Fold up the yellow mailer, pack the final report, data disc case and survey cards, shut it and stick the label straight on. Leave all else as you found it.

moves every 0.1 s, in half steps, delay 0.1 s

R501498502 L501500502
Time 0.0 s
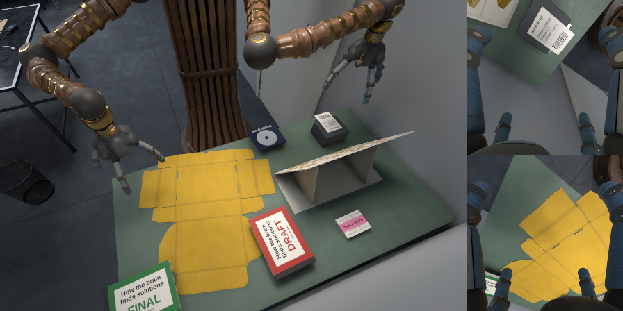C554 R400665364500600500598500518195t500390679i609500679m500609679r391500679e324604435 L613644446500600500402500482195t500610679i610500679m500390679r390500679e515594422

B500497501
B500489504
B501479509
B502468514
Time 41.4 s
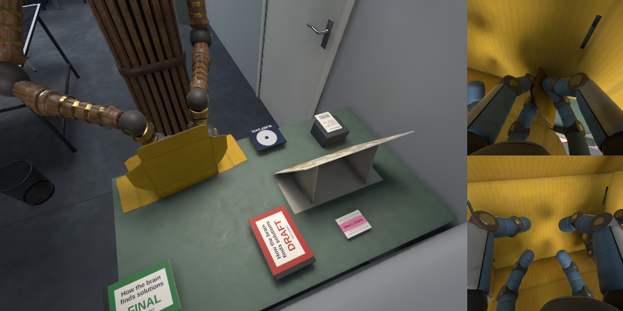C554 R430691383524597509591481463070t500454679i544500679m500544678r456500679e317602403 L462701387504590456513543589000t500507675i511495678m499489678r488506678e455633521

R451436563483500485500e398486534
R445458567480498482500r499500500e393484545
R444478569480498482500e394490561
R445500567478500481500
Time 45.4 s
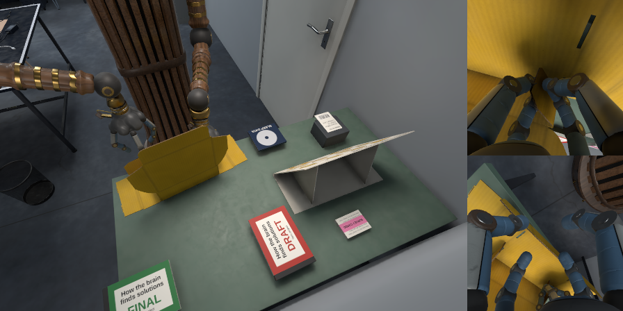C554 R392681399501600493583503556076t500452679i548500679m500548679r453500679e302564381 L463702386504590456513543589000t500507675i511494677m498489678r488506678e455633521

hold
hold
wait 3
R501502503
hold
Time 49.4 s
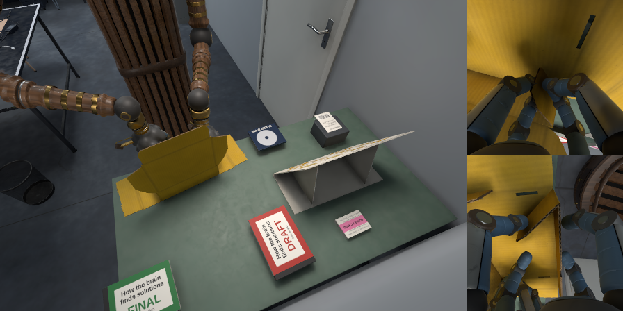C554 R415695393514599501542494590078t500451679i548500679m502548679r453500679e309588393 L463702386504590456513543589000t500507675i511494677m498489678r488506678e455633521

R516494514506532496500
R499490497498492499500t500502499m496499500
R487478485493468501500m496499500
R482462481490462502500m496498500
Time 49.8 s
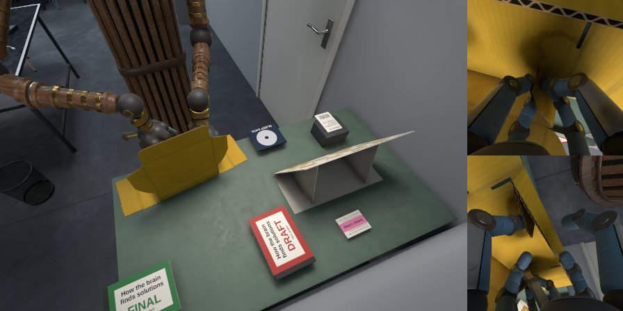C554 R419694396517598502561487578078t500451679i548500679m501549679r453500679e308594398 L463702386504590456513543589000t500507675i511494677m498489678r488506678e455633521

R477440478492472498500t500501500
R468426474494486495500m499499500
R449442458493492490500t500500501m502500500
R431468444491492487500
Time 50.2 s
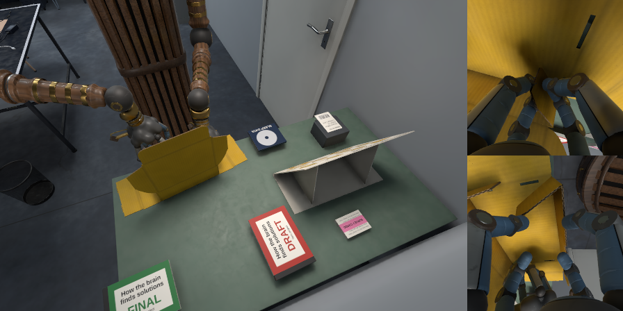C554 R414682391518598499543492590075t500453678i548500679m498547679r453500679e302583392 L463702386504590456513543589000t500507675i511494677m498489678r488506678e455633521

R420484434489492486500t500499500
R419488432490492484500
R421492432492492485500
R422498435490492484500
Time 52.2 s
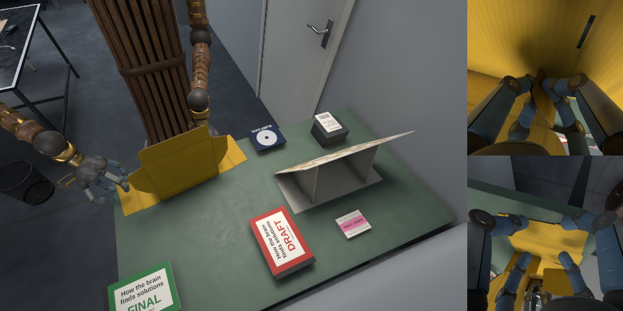C554 R375700357545588486529500596076t500452679i545500678m500547679r453500679e273572404 L463702386504590456513543589000t500507675i511494677m498489678r488506678e455633521

R521504512
R520500509i504502502
R516492508i503505502
R515482507
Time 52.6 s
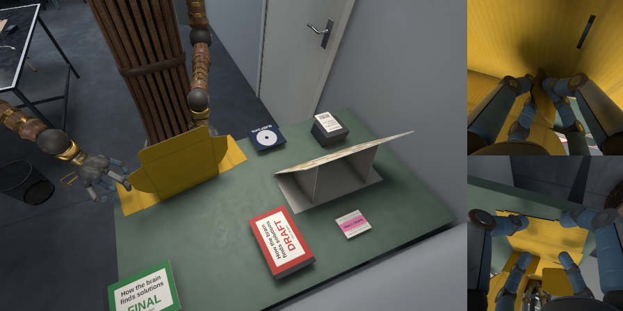C554 R377699358543589486529501596076t500452679i549495678m500547679r453500679e273574405 L463702386504590456513543589000t500506675i510494677m498489678r488506678e455633521

R514472509
R515462509i495507500
R523448513i491508499
R533438520i489509498
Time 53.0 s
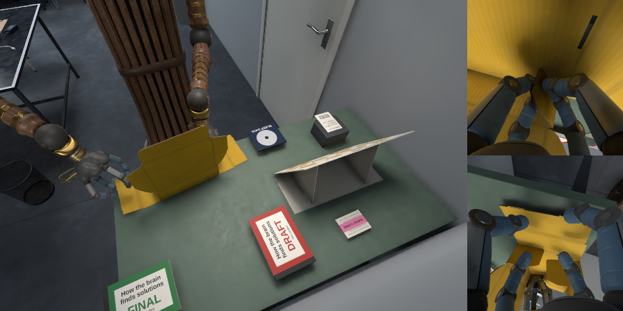C554 R379693359544589486528501596076t500452679i557496681m500547679r453500679e272572405 L463702386504590456513543589000t500506675i510494677m498489678r488506678e455633521

R545436526i486510497
R556442531502502496500i484511496e500506504
R564450532i485511497e509518504
R554464527
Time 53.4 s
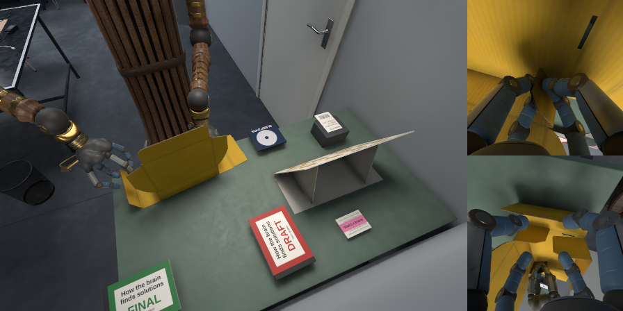C554 R388680363544589486529501596076t500452679i547503679m500547679r453500679e270570405 L463702386504590456513543589000t500506675i510494677m498489678r488506678e455633521

R503490499501508498500i500498500
R448518469501516498500i506494501
R424544456502522496500i507494501
R426560459501526498500i505496501 L498522504
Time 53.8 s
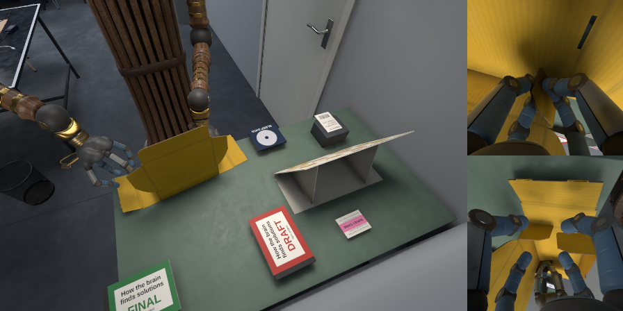C554 R385680361543589483537500593076t500452679i544503678m500547679r452500679e269572408 L463702386504590456514543589000t500506675i510494677m498489678r488506678e455633521

R446566468501526498500
R469562481499524497500e502560552
R486540493498516499500
hold
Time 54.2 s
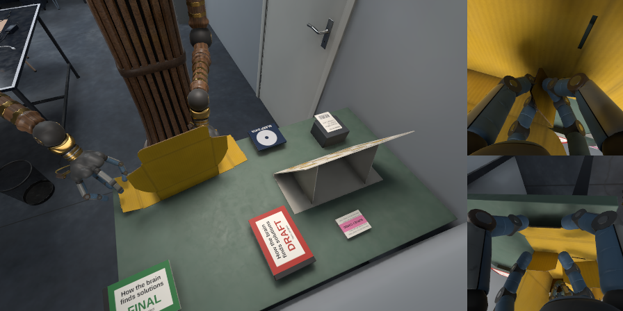C554 R375694355542588476553498585076t500452679i548500679m500547679r452500679e267580417 L463702386504590456513543589000t500506675i510494677m498489678r488506678e455633521

hold
hold
R504502511499470502500
R508506517498446504500
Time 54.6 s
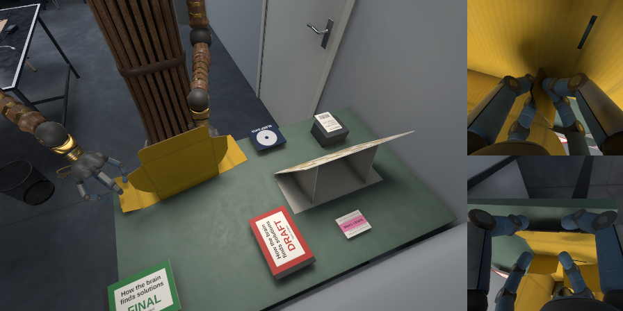C554 R375695355542588476552498586076t500452679i548500679m500547679r452500679e268583419 L463702386504590456514543589000t500506675i510494677m498489678r488506678e455633521

R506510507498460504500
R503516504
R500520504
R503522504
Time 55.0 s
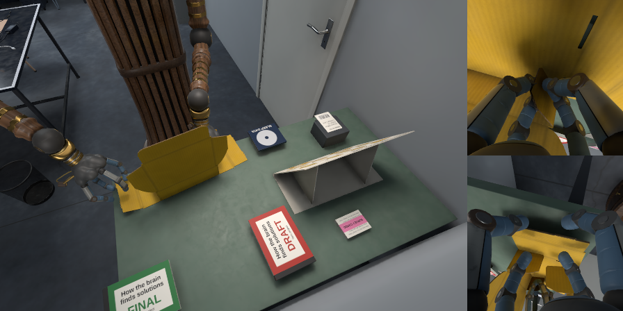C554 R375698357545588486530500595076t500452679i548500679m500547679r452500679e271571404 L463702386504590456513543589000t500506675i510494677m498489678r488506678e455633521

R508516506
R515508509
R522506510i504501502
R520502509i505502502
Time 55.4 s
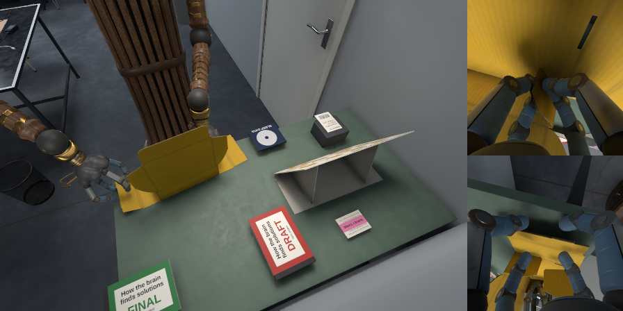C554 R377700358544589486530500595076t500452679i544498677m500547679r452500679e273573404 L463702386504590456514543589000t500506675i510494677m498489678r488506678e455633521

R512492508i507502503
R506482505i507503503
R505470503i506502502
R511460505i501500500
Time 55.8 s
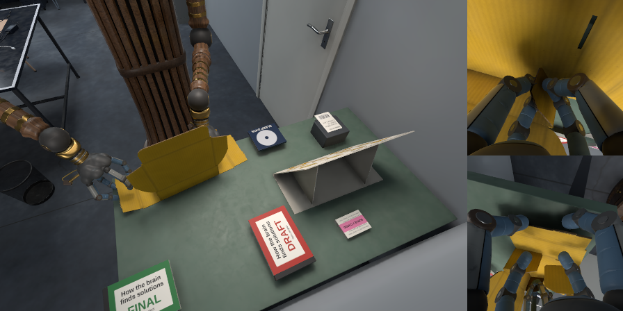C554 R379698359544589486530500595076t500452679i550501680m500547679r452500679e273574405 L463702386504590456513543589000t500506675i510494677m498489678r488506678e455633521

R517450510i498499499e488488503
R528442515e489490504
R537438520i496499498e496492500
R546440524
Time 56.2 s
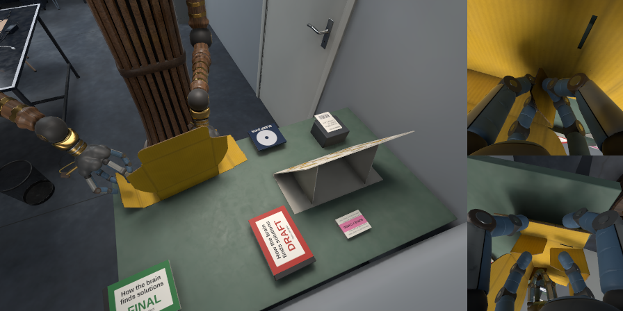C554 R383687361545588486530500595076t500452679i550500680m500547679r452500679e270571406 L463702386504590456513543589000t500506675i510494677m498489678r488506678e455633521

R554450527i496500498
R550466525i496501499
R503492499500506500500
R449518472503516499500i495502499
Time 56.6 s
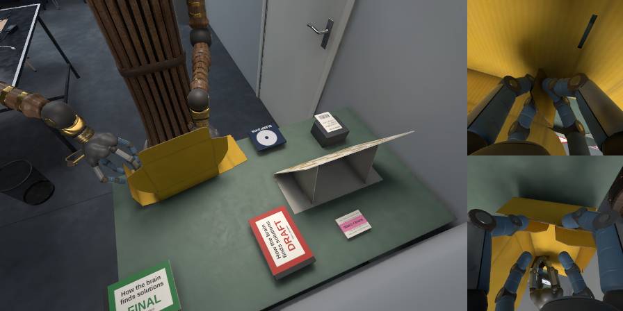C554 R393678366544588485531500595076t500452679i550499679m500547679r452500679e272572405 L463701386504590456513543589000t500506674i510493677m498489678r488506678e455633521

R423544457503522499500
R426560459501526498500
R448568469499526497500e492556556
R467564480499526497500i500501500
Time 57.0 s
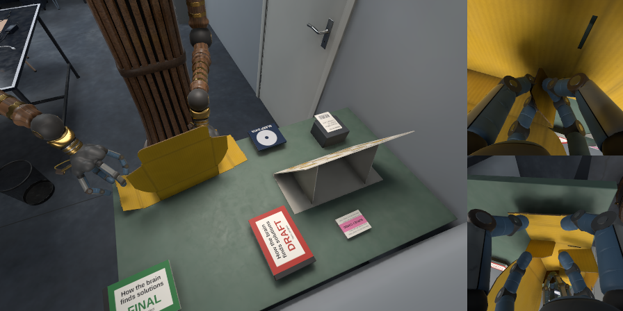C554 R377688356542588479546499589076t500452679i546500678m500547679r452500679e267574411 L463702386504590456513543589000t500506674i510494677m498489678r488506678e455633521

R486538493498516499500i502500501
R496512498
hold
hold
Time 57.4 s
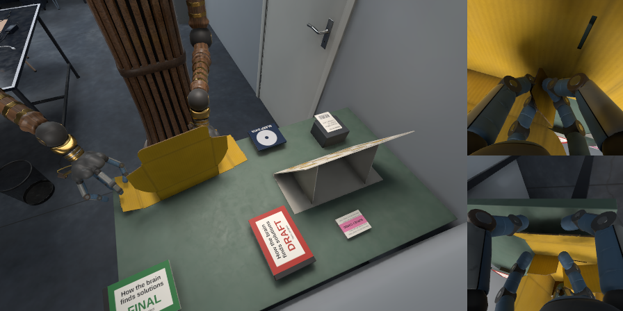C554 R374695354541588475554499584076t500452679i547501679m500547679r452500679e267583419 L463702386504590456514543589000t500506674i510494677m498489678r488505678e455633521

R509510504501520498500
R516518508502538496500
R525508514500540496500
R527486513499538493500
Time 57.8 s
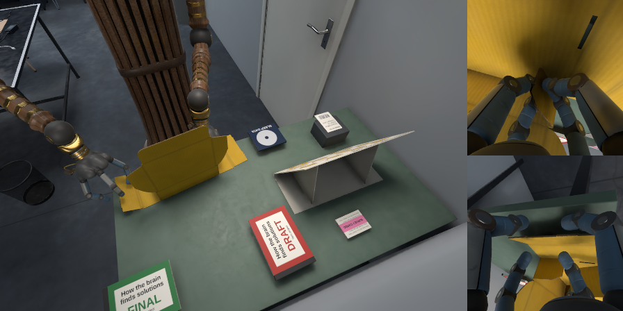C554 R376697355538587469568496573076t500452679i547500679m500547679r452500679e269591427 L463702386504590456513543589000t500506674i510494677m498489678r488505678e455634521

R525456512505538485500
R524432511514540474500i501501500e504534568
R525430507528544458500e498520552
R530442507543544445500i500502500e480484506
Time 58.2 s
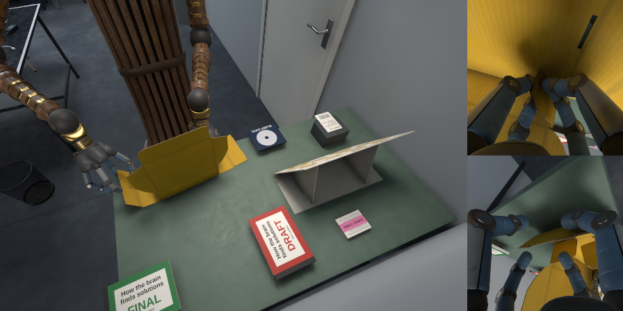C554 R381687357541584464585480549076t500452679i548499679m500547679r452500679e272602442 L463701386504590456513543589000t500506674i510493677m498489678r488506678e455633521

R533466504550540444500e476466471
R534486503555536448500e493482472
R540506503558532452500e518512489
R549526508560532453500i500503500
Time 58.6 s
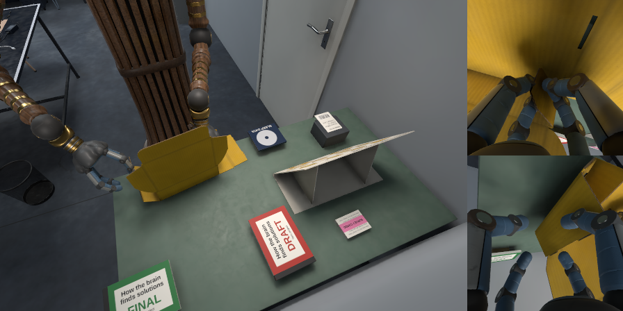C554 R389681359564574479576436507076t500452679i547499679m500547679r452500679e270600441 L463702386504590456513543589000t500506674i510493677m498489678r488505678e455633521

R558536509559530459500
R563530512551528471500
R563516512539522487500i503501501
R557502511519512502500i504500501
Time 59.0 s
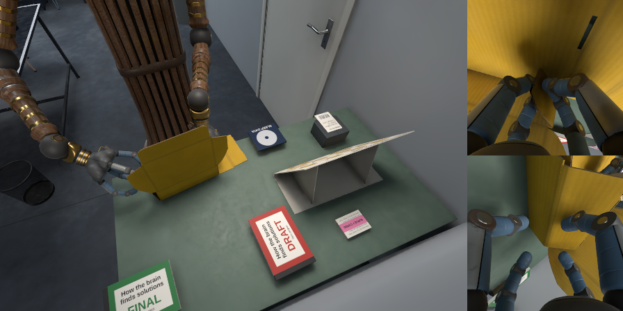C554 R401686361579561491554425462076t500452679i545502677m500547679r452500679e281608441 L463702386504590456513543589000t500506674i510493677m498489678r488505678e455633521

R546492510505504509500e508492468
R529494509i508498503
R511500505498500504500i509498504
Ri510497504
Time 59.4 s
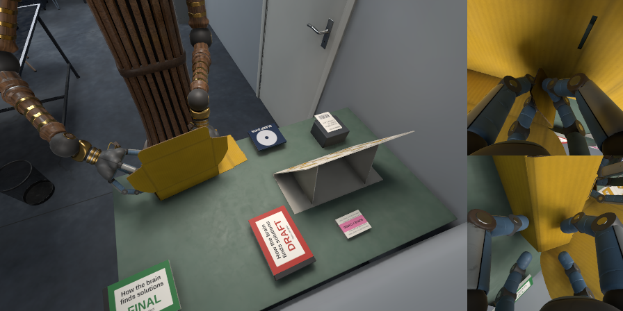C554 R408685362577564493555429456076t500452679i543503677m500547679r452500679e284609436 L463702386504590456513543589000t500506674i510493677m498489678r488505678e455633521

R502500505i510497503
Ri509496503
R506506507497496512500t500504500i498497501m500495500r504500500
R513514510496490531500i496497500
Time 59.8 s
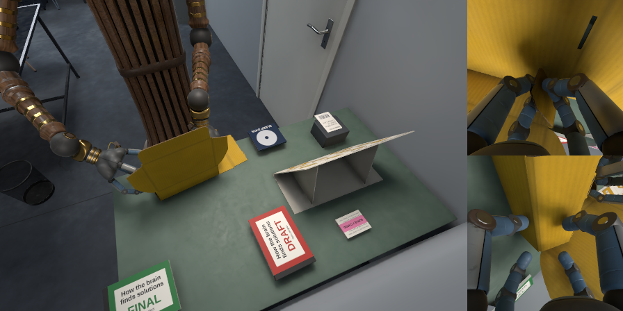C554 R408685362576564493555429456076t500452679i547503679m500547679r452500679e284609436 L463702386504590456513543589000t500506674i510493677m498489678r488505678e455633521

R516518512490490544500t500504500i495497500m500495500r504500500e510464421
R515518511482494547500t500504500i495495500m500495500r504500500e517474435
R512516512476498546500t500504500i495495500m500495500r504500500
R512516512474500547500t500504500m500495500r504500500
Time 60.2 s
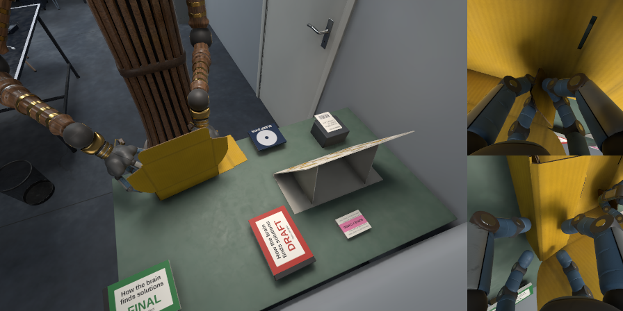C554 R411689364555583491576446464064t500458679i541505678m500541679r457500679e286603424 L463702386504590456514543589000t500506674i510493677m498489678r488505678e455633521

R511518510474500545500t500499500i497495501m500495500r504500500
R508516506476500542500i498495501m500495500r504500500
R504514506479500536500i497496501m500495500r504500500
R500510504483500527500i497497501m500495500r504500500
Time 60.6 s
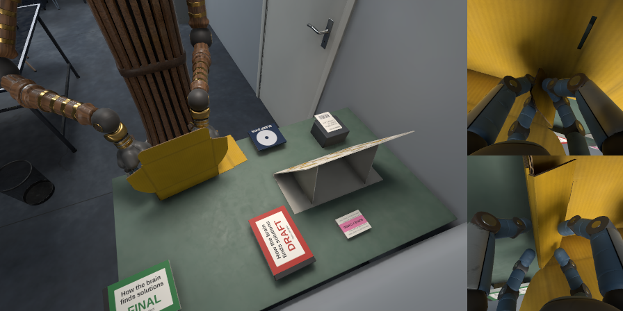C554 R412693365528593477590466471058t500458679i536503678m500535679r462500679e296606419 L463702386504590456514543589000t500506674i510493677m498489678r488505678e455633521

R496508503488500521500i497497501m500495500r505500500
R493506501491500514500i497497501m500495500r499500500
R492506498494500508500i497495501m500495500r499500500
R492506498i496494501m500495500
